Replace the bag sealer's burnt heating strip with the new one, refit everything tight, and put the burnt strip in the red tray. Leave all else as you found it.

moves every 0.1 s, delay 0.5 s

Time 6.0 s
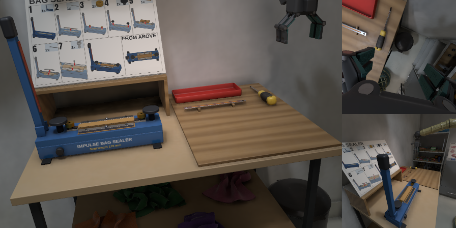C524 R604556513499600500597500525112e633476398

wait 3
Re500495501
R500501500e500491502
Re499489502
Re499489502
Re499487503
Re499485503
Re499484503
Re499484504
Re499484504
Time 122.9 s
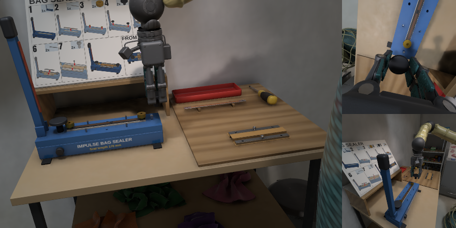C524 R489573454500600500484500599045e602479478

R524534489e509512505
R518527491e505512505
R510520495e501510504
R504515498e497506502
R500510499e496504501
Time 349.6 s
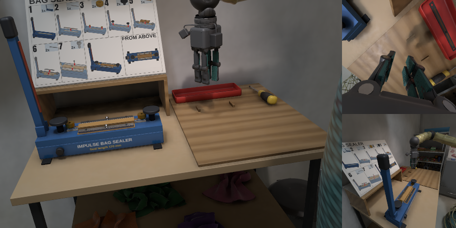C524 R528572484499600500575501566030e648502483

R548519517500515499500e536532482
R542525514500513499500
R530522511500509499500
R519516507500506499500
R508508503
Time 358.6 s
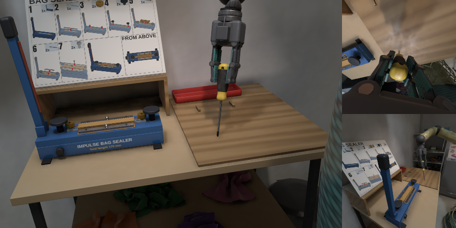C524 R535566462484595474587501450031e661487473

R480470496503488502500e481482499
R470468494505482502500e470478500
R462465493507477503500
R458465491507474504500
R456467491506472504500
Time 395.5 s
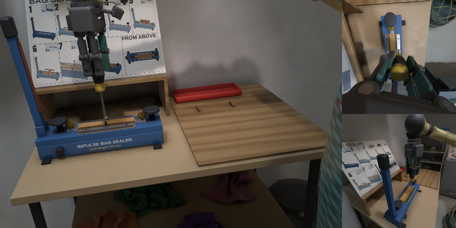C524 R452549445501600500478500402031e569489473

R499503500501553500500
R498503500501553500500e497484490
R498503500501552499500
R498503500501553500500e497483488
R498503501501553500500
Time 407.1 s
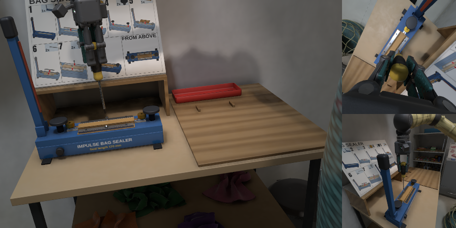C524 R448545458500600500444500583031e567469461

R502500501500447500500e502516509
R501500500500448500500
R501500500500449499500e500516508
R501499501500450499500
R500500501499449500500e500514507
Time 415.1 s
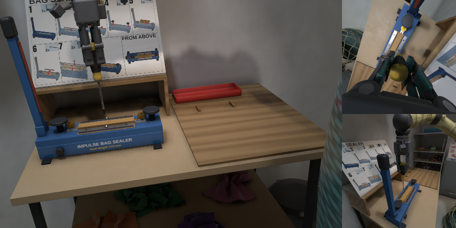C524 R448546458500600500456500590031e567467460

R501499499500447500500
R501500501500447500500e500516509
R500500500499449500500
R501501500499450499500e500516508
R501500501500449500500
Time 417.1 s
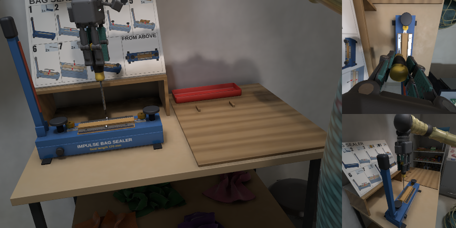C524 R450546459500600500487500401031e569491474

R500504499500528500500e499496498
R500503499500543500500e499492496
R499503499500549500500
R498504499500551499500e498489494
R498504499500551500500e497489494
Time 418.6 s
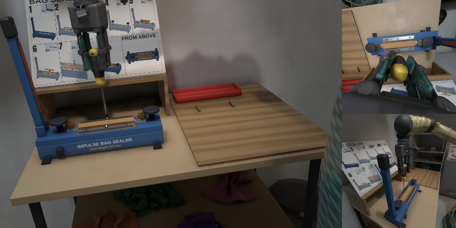C524 R449549458501600500406501534031e568479468

R499504502501554501500e497483486
R499504501501555500500e496481484
R500504501501556500500e495480482
R500504501501555500500e495480480
R501504501500556500500e494480479
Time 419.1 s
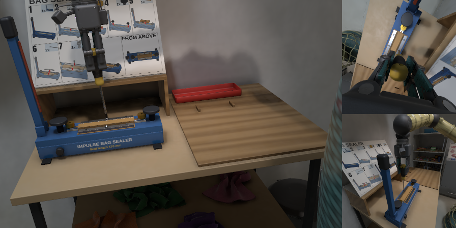C524 R448549458500600499480501598031e567470462

R501504500500556500500e493480478
R501504499501556500500e492480476
R501504499501557500500e490480473
R501504499500559500500e489481471
R501503499500559500500e487482470
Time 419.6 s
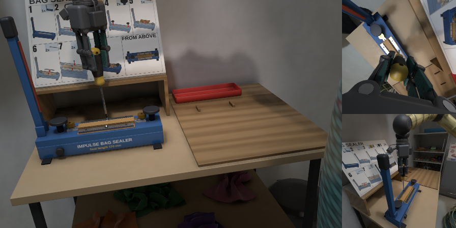C524 R448549459500600500575500566031e565460453

R501503499500559500500
R502503498500559500500e485483465
R503503498501559500500e484485464
R503503498501559499500
R503503498500555498500e480491463
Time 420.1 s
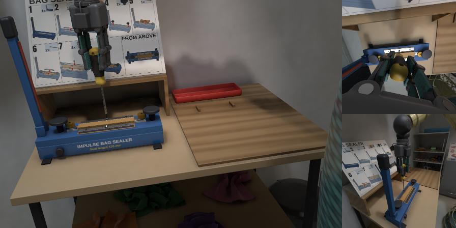C524 R449549460500600500594500465031e560449439

R502503498500534498500
R501503498500512498500e489499484
hold
hold
R499500500e494501494
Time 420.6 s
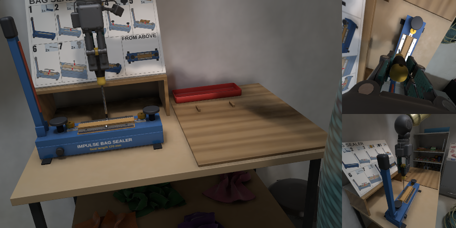C524 R450549459498600500509500400031e553440420

R498496500500499499500e493500490
R498492499500495499500e494498488
R499489499500489499500e495497487
R499491500500476500500e500498497
R498496501500463500500e508501514
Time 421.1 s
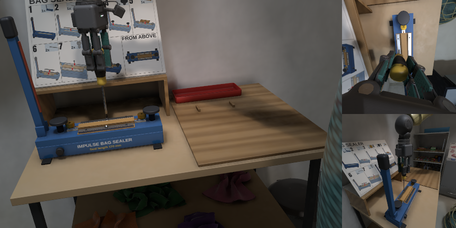C524 R451549459499600500478500402031e549438412

R498498501500455500500e514504527
R498499501499449500500
R498500500499444500500
R498500499499442500500e517512537
R498500499499442500500
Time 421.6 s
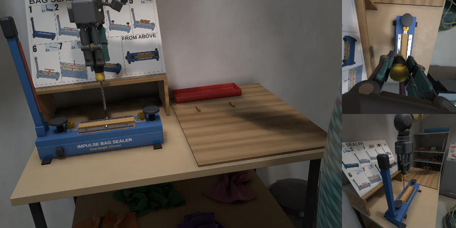C524 R450546458500600500498500400031e547438408

R499500500499442500500e516516535
R499501499499442500500
R499500499500441500500e513518532
R499500499500443500500
R500500498499443500500e510520528
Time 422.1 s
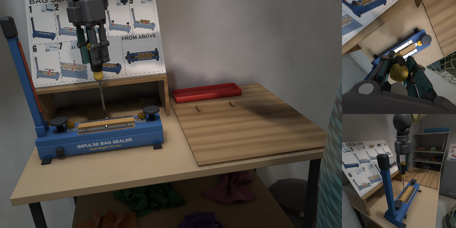C524 R449546459500600500583500444031e555442425

R500500498499444500500
R500501499499445500500e508521523
R500501499500445500500
R501500499500445500500e506520521
R502499498500444499500
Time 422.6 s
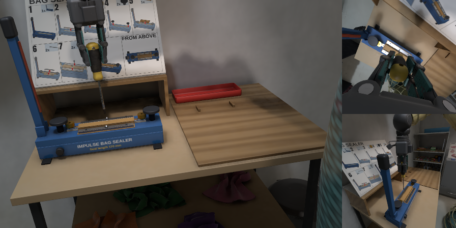C524 R448546459500600500587500550031e562451443

R502500499500445500500e504520518
R501501499499447500500
R501501500499448499500e503519514
R501500500500447500500
R501500500500447500500e503517512
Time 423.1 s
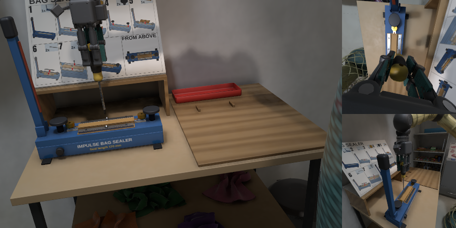C524 R448546458500600500497500600031e566462455

R501499499500447500500
R500500500500447500500e501517511
R501500500500447499500
R501500500500447499500e501516509
R501500500499449500500
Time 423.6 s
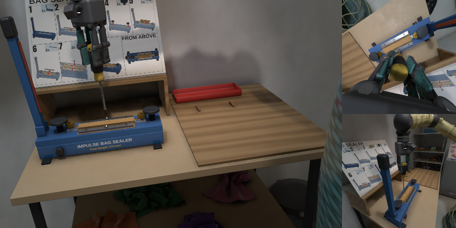C524 R449546458500600500413500549031e568472464

R500500500499450500500e501515508
R500499500500449500500
R500500500500449500500e499514506
R500500500500463499500e499514506
R500500500500484500500e499511505
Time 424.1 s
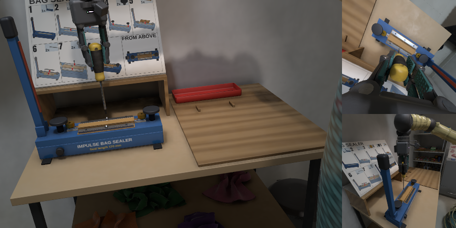C524 R450546458500600500413500451031e569481469

R500500499500496500500
hold
hold
hold
hold
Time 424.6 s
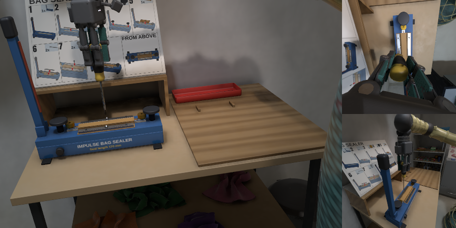C524 R450546459500600500483500401031e569489473

R500502500
R501505500
R501506500
R500506500500501500500e500505502
R500505500500505500500e500505502
R500505500500512500500e500501500
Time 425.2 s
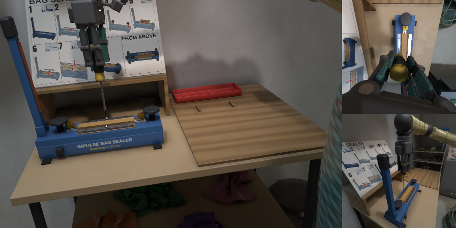C524 R450546459500600500487500401031e569490474

R500504499500528500500e500495498
R500503499501543500500e500491496
R499503499500549500500
R499503499500551500500e499488494
R499503499501552500500
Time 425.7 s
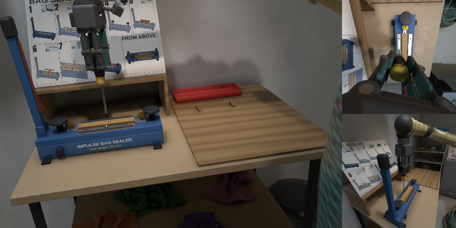C524 R450549459500600500483500401031e569492474

R499504499501552500500e499487493
R498504499500551500500e498490494
R498504499500552500500e498487492
R498504499500553500500e497485491
R497504499501553500500e497486491
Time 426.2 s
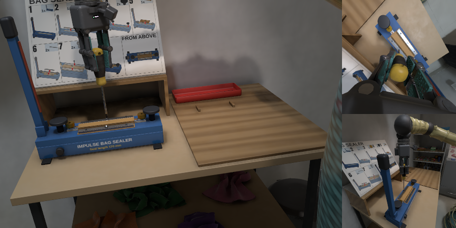C524 R450549458500600500420500440031e569487472

R497504500500553500500e496486490
R497504501500554501500e497485489
R498504501500554501500e497484488
R498504501501553501500e497483488
R498504501501553500500e496483487
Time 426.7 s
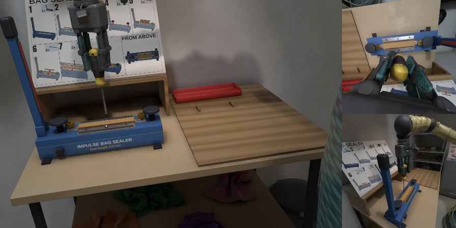C524 R450549458500600500406500534031e569479468

R499504501501554500500e496482485
R500504501501555501500e496481483
R500504501500555501500e496481482
R500504501500555500500e494481481
R500504500500556500500e493480479
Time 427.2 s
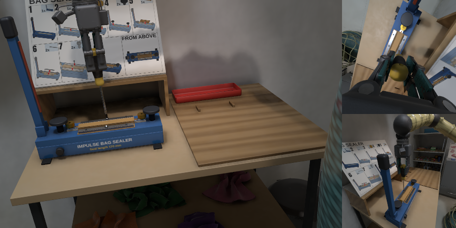C524 R448549458500600499480501598031e567470461

R501504499500556500500e492480477
R501503499500556500500e491481476
R501503499500557500500
R501503499500559500500e488482471
R501503498500559500500
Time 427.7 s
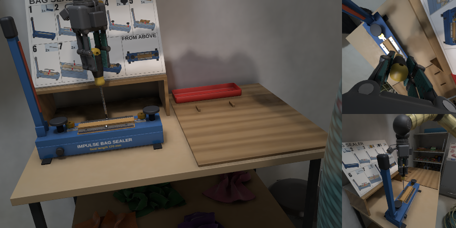C524 R448550459500600500575501566031e564459452

R502503499500559500500e486484468
R502503498500559500500
R503503498500559500500e483486464
R503503498501559499500e481489463
R503503498500554498500
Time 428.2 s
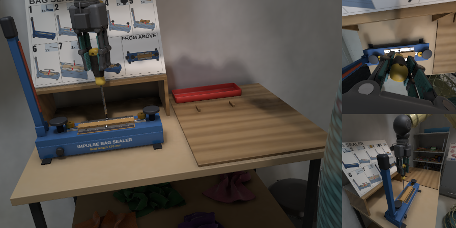C524 R449550459500600500594500465031e560448437

R502503498500534498500
R501503498500513498500e489499483
hold
hold
R500500500e494501495
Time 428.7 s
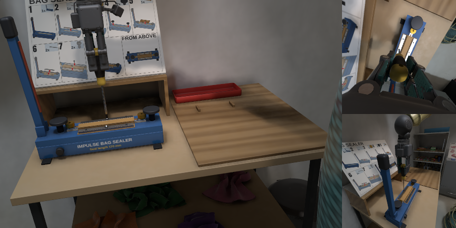C524 R450550459498600500509500400031e552440419

R498496501500499499500e493500491
R498491500500495499500e494499490
R498489499501487499500
R498491500500469500500
R498496501500451500500e517504532
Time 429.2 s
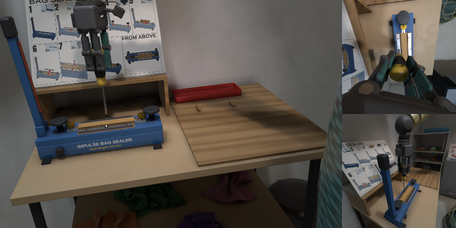C524 R450550459499600500478500403031e548438411

R498499501499443500500e519508538
R498500500499442500500
R498499499499442500500e517513536
R498500499500443500500
R499500500499442500500e515516535
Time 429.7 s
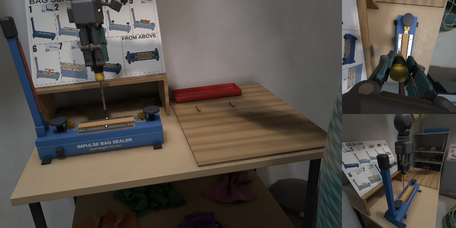C524 R449546459500600501502501400031e548438410

R500500499499441500500
R500500499500443500500e512519531
R499501498500442500500
R500501499499443499500e509521528
R500500499499444499500
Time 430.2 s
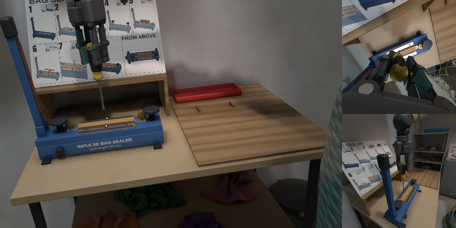C524 R448546459500600501591501458031e557444430

R500500499500445500500e507520523
R500500498500445500500
R501500499499446500500e506520520
R501500499499446500500
R502501500500447500500e505519517
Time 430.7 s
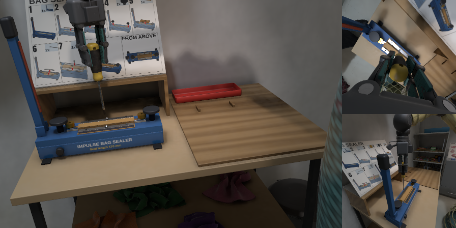C524 R448546458500600500578500563031e563454447

R501500499500447500500
R501500499500447499500e503519514
R501500499500447499500
R501500500499447500500e503518512
R501500500499448500500
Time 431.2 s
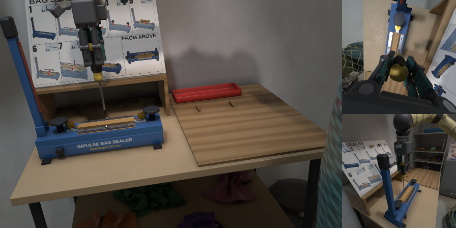C524 R449546458500600499484501599031e567465458

R501500500500447500500e501517511
R500500500500447500500
R500500500500447499500e500516509
R500500500500448499500
R501500500500449500500e500514507
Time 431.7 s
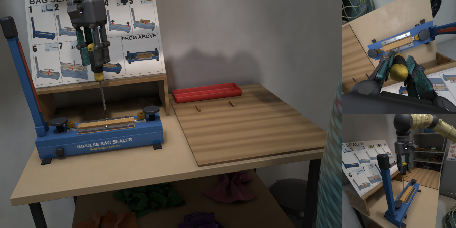C524 R449546458500600500408500538031e569475465

R501499500499449500500
R500500500499450500500e500514506
R499500500500456500500e499514506
R500500499500475500500e498512505
R500499499500493500500
